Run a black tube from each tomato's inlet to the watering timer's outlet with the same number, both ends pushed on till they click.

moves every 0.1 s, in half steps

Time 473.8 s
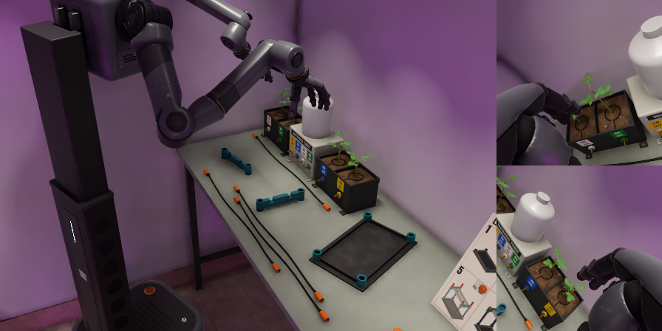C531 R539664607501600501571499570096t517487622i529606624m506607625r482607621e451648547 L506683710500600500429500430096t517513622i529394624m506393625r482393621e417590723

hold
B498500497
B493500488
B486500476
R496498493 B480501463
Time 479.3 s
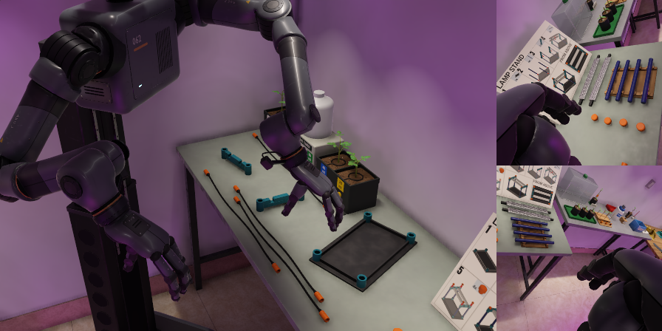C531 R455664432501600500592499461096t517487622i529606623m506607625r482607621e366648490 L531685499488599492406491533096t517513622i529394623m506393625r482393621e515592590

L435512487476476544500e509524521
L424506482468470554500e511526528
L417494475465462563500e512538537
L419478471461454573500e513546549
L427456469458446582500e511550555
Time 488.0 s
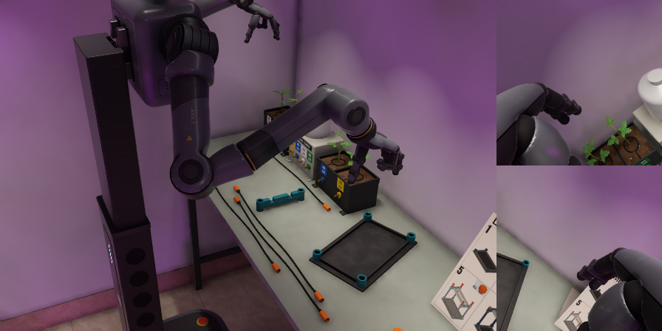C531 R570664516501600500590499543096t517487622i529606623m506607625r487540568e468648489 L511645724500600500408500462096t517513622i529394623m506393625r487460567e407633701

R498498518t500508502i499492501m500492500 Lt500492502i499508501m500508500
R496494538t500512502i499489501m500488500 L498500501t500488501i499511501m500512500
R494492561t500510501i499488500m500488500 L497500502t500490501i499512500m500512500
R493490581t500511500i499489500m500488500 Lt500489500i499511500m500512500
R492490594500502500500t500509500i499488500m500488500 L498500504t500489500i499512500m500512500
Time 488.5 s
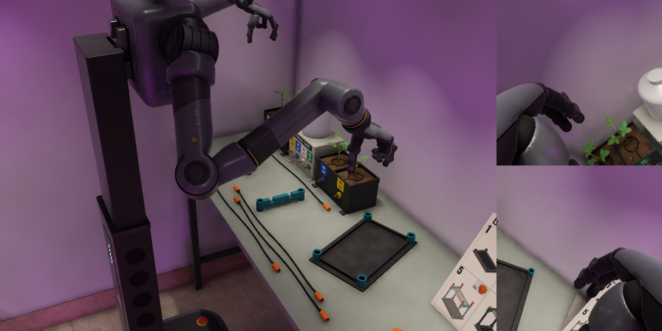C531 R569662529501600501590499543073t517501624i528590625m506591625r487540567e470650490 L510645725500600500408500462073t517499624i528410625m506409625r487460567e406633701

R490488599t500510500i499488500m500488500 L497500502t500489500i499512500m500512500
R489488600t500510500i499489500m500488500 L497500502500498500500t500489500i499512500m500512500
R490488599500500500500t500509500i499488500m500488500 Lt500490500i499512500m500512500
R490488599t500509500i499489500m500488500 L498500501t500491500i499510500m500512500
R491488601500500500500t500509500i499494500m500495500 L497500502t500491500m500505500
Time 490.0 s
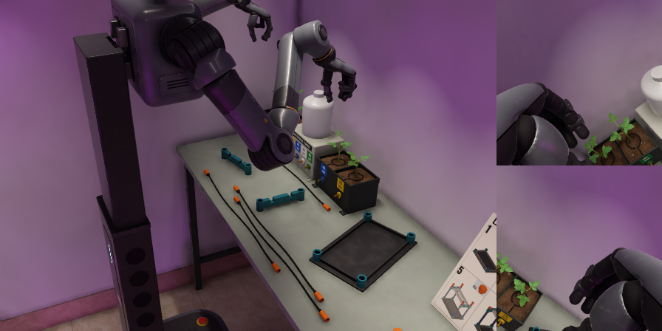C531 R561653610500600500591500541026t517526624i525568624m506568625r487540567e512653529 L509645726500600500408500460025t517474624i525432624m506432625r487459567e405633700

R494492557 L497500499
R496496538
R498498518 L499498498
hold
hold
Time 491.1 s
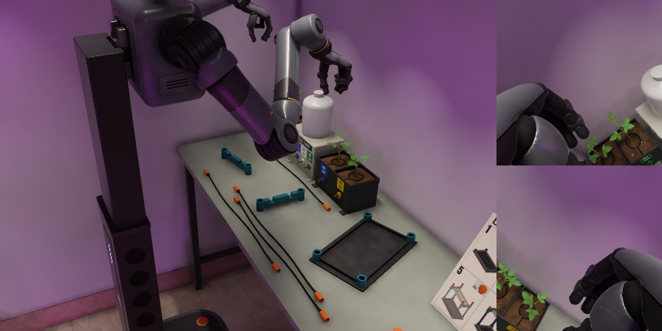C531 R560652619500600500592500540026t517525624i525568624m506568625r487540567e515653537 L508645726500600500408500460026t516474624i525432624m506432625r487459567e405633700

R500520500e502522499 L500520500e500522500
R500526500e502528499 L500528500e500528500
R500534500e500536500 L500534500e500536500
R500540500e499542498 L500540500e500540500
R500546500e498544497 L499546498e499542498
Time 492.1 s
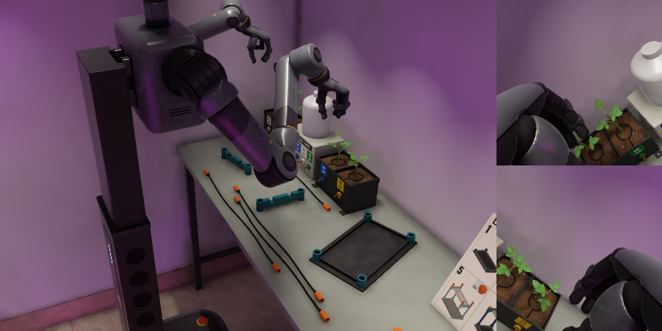C531 R560673619500600500592500540026t517525624i525568624m506568625r487540567e514672536 L508667726500600500408500460026t516474624i525432624m506432625r487459567e404653700

R500540500e500542500 L500540500e500542500
R500540500e499542498 L500542500e500542500
R499540498e499540498 L499540498e500540500
R499538498e500540500 L499538498e500538500
R500536500e502540499 L500536500e501538502
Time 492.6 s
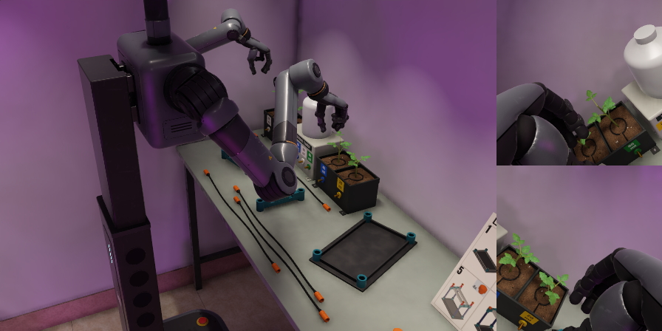C531 R560684619500600500592500540026t517525624i525568624m506568625r487540567e514684536 L508678726500600500408500460026t516474624i525432624m506432625r487459567e404664700

R500540500e500540500 L500540500e500540500
R500542500e499540498 L500540500e500540500
R500540500e500540500 L500540500e500540500
R500538500e500540500 L500538500e500540500
R500538500e500540500 L500538500e500540500
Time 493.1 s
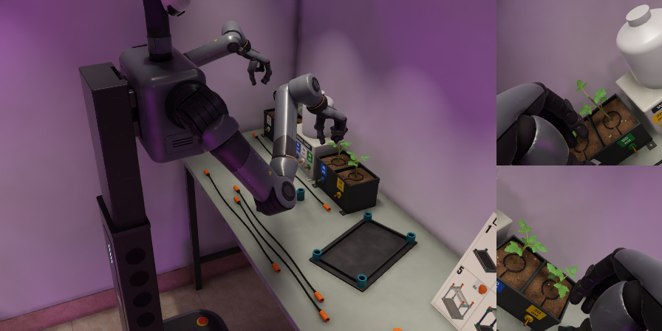C531 R560695619500600500592500540026t517525624i525568624m506568625r487540567e514694536 L508689726500600500408500460026t516474624i525432624m506432625r487459567e404675700

R500538500e500540500 L500538500e500540500
R500538500e500540500 L500538500e500540500
R500538500e500540500 L500538500e500538500
R500538500e502540499 L499538498e500538500
R500540500e499540498 L499542498e500540500
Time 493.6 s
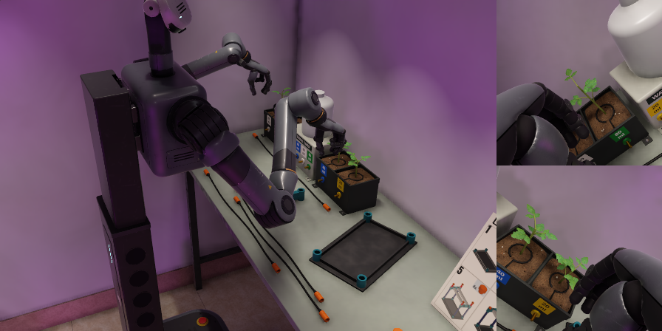C531 R560706619500600500592500540026t517525624i525568624m506568625r487540567e514705536 L508699726500600500408500460026t516474624i525432624m506432625r487459567e404686700

R499540498e499540498 L500540500e500540500
R499538498e500540500 L500538500e501540502
R500540500e500542500 L500538500e501540502
R500540500e500542500 L500540500e500542500
R500540500e500542500 L500540500e500542500
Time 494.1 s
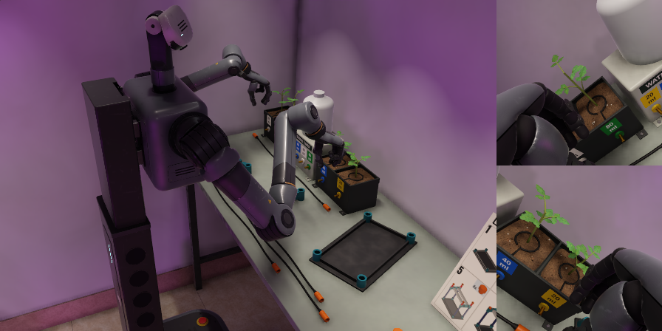C531 R560717619500600500592500540026t517525624i525568624m506568625r487540567e514716536 L508710726500600500408500460026t516474624i525432624m506432625r487459567e404697700

R500542500e499542498 L500542500e500542500
R500540500e500540500 L500540500e500540500
R500540500e499540498 L500540500e500540500
R500538500e500540500 L499540498e500540500
R500540500e500540500 L499540498e500540500
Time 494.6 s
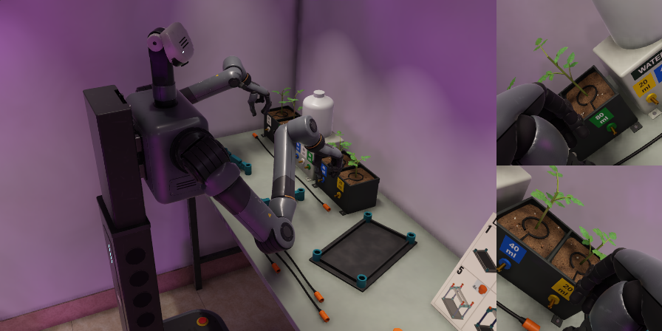C531 R560728619500600500592500540026t517525624i525568624m506568625r487540567e514727536 L508721726500600500408500460026t516474624i525432624m506432625r487459567e404708700

R500540500e499540498 L500540500e500540500
R500540500e499540498 L500538500e500538500
R500536500e502538499 L500536500e501538502
R500530500e504538502 L500530500e502536503
R500524500e504534502 L500524500e502532503
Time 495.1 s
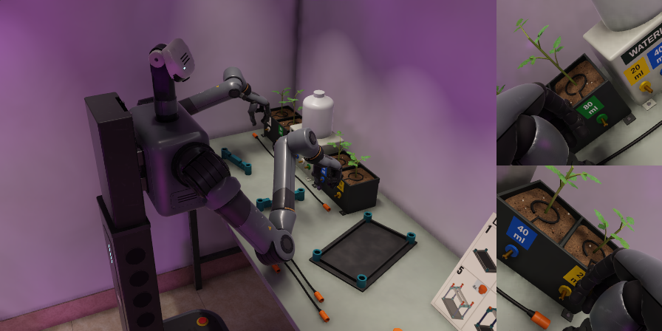C531 R560738619500600500592500540026t517525624i525568624m506568625r487540567e515738536 L508731726500600500408500460026t516474624i525432624m506432625r487459567e404719700

R500518500e501524502 L500518500e501522502
R499510498e500512500 L500510500e500512500
hold
hold
hold
hold
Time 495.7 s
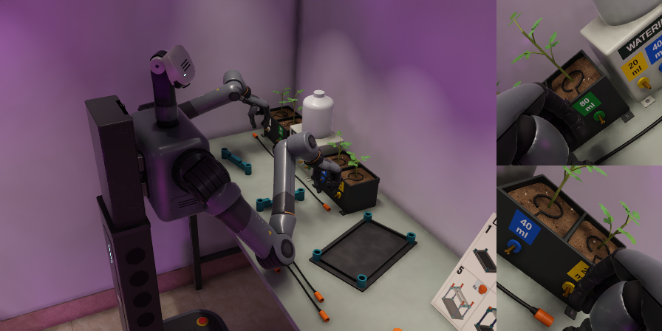C531 R560740619500600500592500540026t517525624i525568624m506568625r487540567e515741537 L508734726500600500408500460026t516474624i525432624m506432625r487459567e405722700

R499508506503500493500t500504500i500497500m500497500
R495518510506500487500t500505499i500499500m500498499
R491530515509500480500t500503500i500499500m500498500
R489536519513500475500t500502500m500499500
R488542522513500472500t500506498i500497499m500497499r500500498
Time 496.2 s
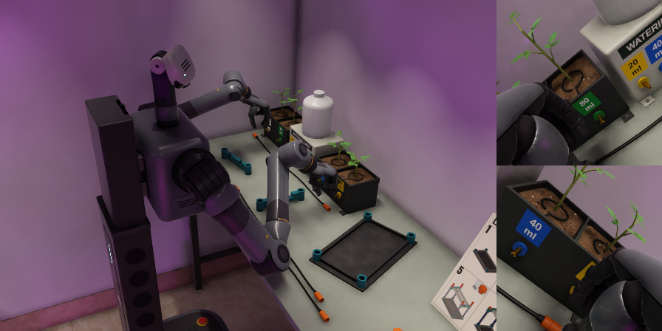C531 R559746622514599506591485539020t517529624i525566624m506565625r487540567e510744532 L508734726500600500408500460026t516474624i525432624m506432625r487459567e405722700

R488544522512500471500t500501500i500500501m500499500r500500499
R491544520509500477500t500498500i500499500r500500501
R497542514507500486500r500500501
R505538508505500492500i500499500
R510536505
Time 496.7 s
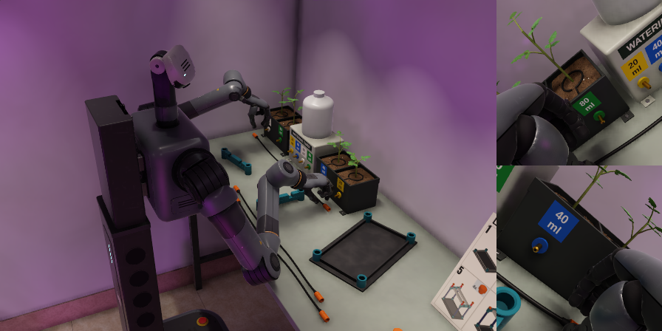C531 R559757627531594513587466537019t517529623i525565624m506564624r487540567e504747527 L508734726500600500408500460026t516474624i525432624m506432625r487459567e405722700

R510534505
R509528503
R506516501
Rt500500501i500497500m500497500
Rt500501501i499495500m500495500
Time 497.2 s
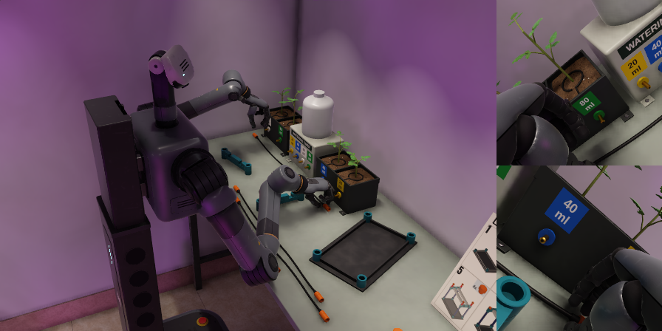C531 R560761628532594514586465537016t517532622i525564625m506564625r487540567e504747527 L508733726500600500408500460026t516474624i525432624m506432625r487459567e405722700

Rt500501501i499494500m500495500
Rt500501501i499494500m500499500
Rt500501501i499494500m500501500
Rt500502501i499494500
Rt500502501i499494500
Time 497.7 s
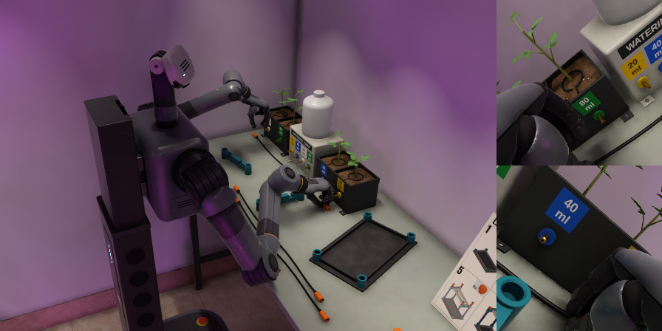C531 R560761628532594514586466537005t517537623i524555625m506562625r487540567e504747527 L508734726500600500408500460026t516474624i525432624m506432625r487459567e405722700

Rt500503501i499493499
Rt500501499i500496498m500498499
Rt501506498i499494498m500494499r500500498
R503512498499500503500t501507498i500494498r500500497
R494508494494500513500t501507498r500500497e508496502
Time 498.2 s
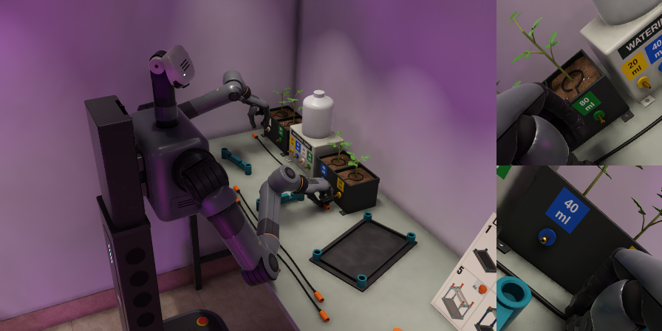C531 R560761628531594514586466537001t516538623i524551625m506559625r487540565e504747527 L508734726500600500408500460026t516474624i525432624m506432625r487459567e405722700

R485504491489502524500r500500497
R481504489485502529500t501507498
R479504490486500530500
R482506490486500530500r500501499
R486508493488500529500
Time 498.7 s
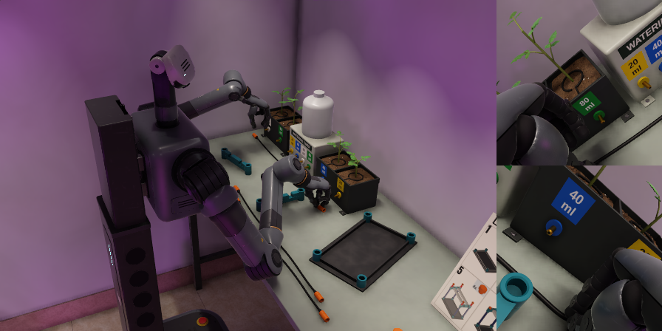C531 R556761626511599505591487539000t516540623i524549625m506559625r487540562e506746532 L508734726500600500408500460026t516474624i525432624m506432625r487459567e405722700

R490510495491500520500t501501499i500501500m500499499r500500501
R493508497t501493500i501511501m500504500r500499503
R495508496498500504500t501488501i501516501m500507501r500499505
Ri502517500m500507501
Ri501514499
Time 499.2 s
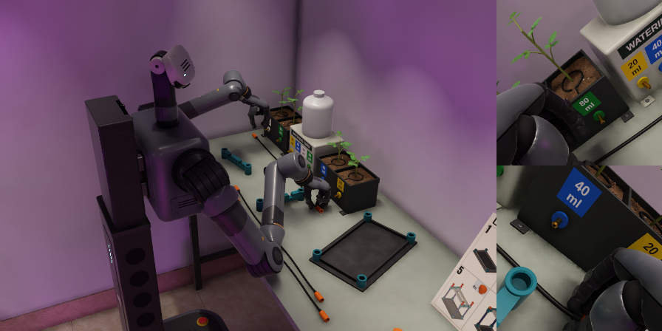C531 R554762625500600500592500539018t517530624i525563625m506566625r487540566e507746534 L508734726500600500408500460026t516474624i525432624m506432625r487459567e405722700

R500500500i501505499
hold
R502500499i500499501m500499500
R507508493
R513516487i500499500
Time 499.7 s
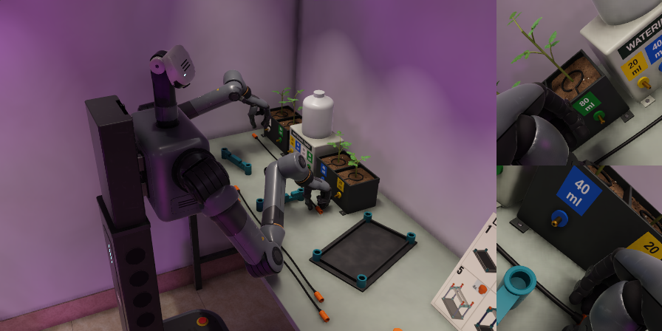C531 R554762625500600501592500539024t517527624i525567625m506567625r487540567e507746534 L508734726500600500408500460026t516474624i525432624m506432625r487459567e405722700

R510516486i500499500
Rt498501499
hold
Rt497501499
Rt498503500i500499500m500498500 L502500499
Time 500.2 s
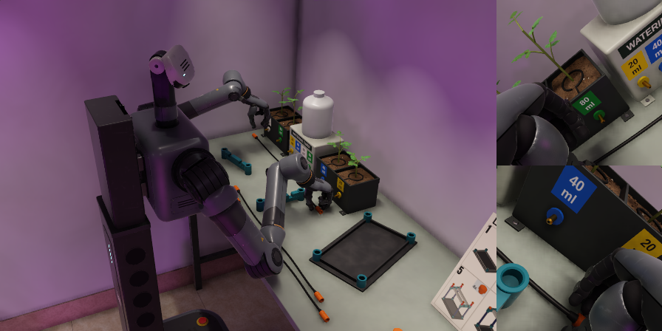C531 R555762624500600501592499539023t518526623i525566625m506566625r487540567e507746533 L508734726500600500408500460026t516474624i525432624m506432625r487459567e405722700

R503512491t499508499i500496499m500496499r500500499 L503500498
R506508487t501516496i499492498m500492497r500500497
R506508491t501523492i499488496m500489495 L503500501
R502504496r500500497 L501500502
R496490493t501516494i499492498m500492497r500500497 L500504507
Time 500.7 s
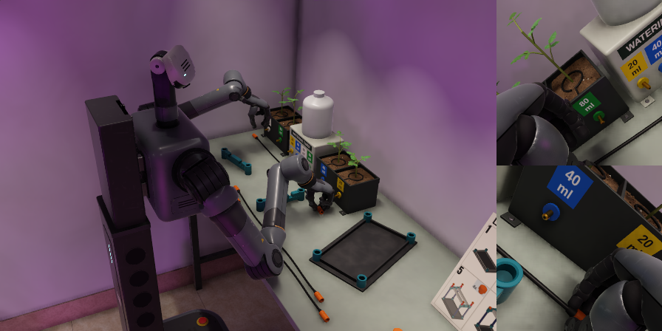C531 R556762623500600501592500539008t518536621i525560623m506561623r487540563e507746532 L508734726500600500408500460026t516474624i525432624m506432625r487459567e405722700

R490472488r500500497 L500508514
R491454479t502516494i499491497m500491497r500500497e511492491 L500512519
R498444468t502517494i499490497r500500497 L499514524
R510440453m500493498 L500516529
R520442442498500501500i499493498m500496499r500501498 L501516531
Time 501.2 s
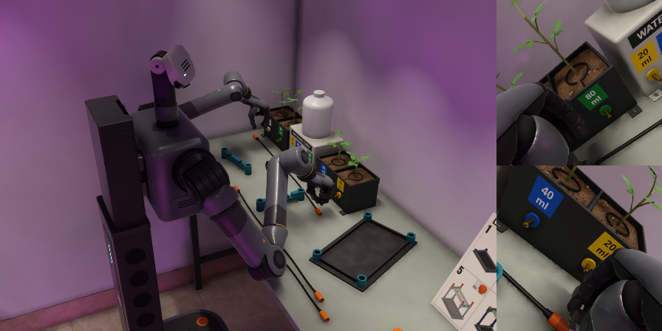C531 R555750615500600500592499539000t518546619i524556623m506553621r487540559e508745529 L508737732500600500408500460026t516474624i525432624m506432625r487459567e405722700

R524448442t499489505i500504502m500505504r500500508 L500514526
R516470466t499493505i500501502m500502504 L500508514
R505490490t499495504i500499502m500500503 L500504504
Rt500502501i500496500m500496500 L500502500501500502500
Rt500504500i500495500m500498500
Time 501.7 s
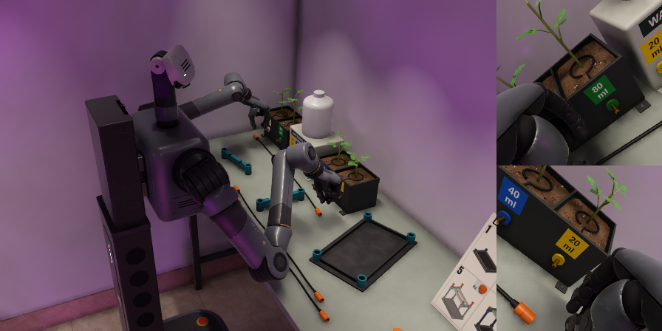C531 R559743607500600500592500539000t517538624i524556625m506554625r487540566e510743525 L508739736500600500408500460026t516474624i525432624m506432625r487459567e406722700

Rt501510497i500494498m500495498r500500499
R499498503500502500500t501511496m500496498r500500498
R496494512500506500500t501502498i500502499m500502499r500500499
R494492523500510500500t500489500i501511500m500512500r500500501
R492488532500514500500t500483501i501514500m500516501
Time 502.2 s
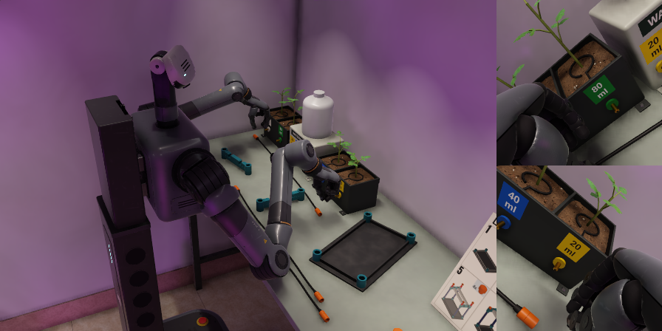C531 R558742610500600500594500535000t517541622i524557624m506555623r487540566e511743529 L508739735499600500408500460026t516474624i525432624m506432625r487459567e406722700

R492486532500516500500
R493488526502514499500t500491501
R495494518500508500500
R498496508500504500500
hold
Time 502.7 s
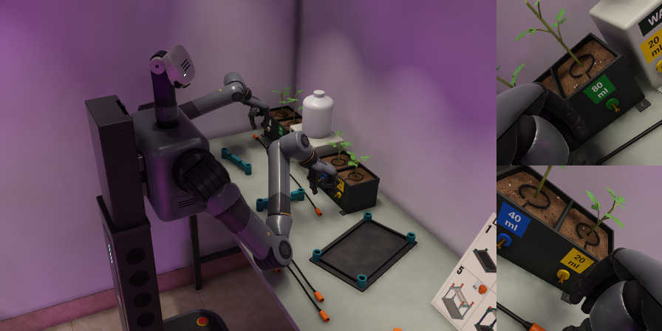C531 R557740616500600500597500526026t517525624i525568625m506568625r487540566e513742537 L508739736499600500408500460026t516474624i525432624m506432625r487459567e406722700

R500500500
hold
R498506501
R498518504
R494534509
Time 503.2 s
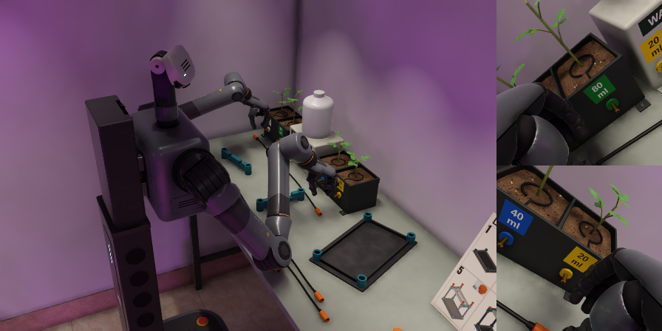C531 R556743616500600500597500525026t517525624i525568625m506568625r487540566e512743537 L508739736499600500408500460026t516474624i525432624m506432625r487459567e406722700

R490552514499498498500
R488560515
R490558511
R492550510
R496542505
